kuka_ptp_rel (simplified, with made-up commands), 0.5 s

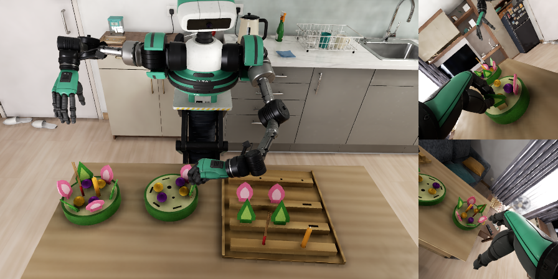R joints 101 107 -71 121 -88 75 -165, 392 -438 1093, 0 0 -100, 100 0 0, 96, tips 15 -12 123, 21 106 124, 4 106 125, -13 107 122, -28 104 102. L joints 68 14 -48 53 110 -79 -75, 568 -24 936, -10 -46 -89, 12 88 -46, 0, tips 15 -37 124, 24 -52 126, 6 -53 125, -10 -41 58, -22 -41 52. Torso joints 245. Base. Camera 1265 -19 1630, -80 4 -60, 2 100 3

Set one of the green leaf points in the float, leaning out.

L: PTP_REL {A1 -0.52, A2 -0.38, A3 0.02, A4 -1.00, A5 -0.20, A6 0.09, A7 -1.17}
L: SET_thumb({thumb_x -0.5, thumb_y 6.4, thumb_z 1.4})
L: SET_index({index_x 1.1, index_y -3.1, index_z 0.5})
L: SET_middle({middle_x 0.3, middle_y -2.3, middle_z 1.5})
